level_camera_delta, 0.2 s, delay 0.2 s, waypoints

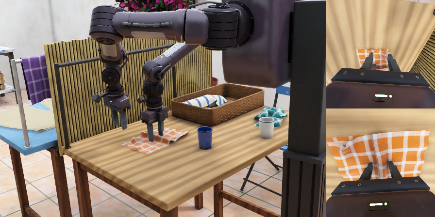R -60 570 1454, 0 100 0, 69 0 72, 47. L -190 471 1353, 4 99 16, -67 -9 73, 42. Camera 583, -2 29 96, 100 5 0

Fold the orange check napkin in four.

R501504501500500499496 L500500500
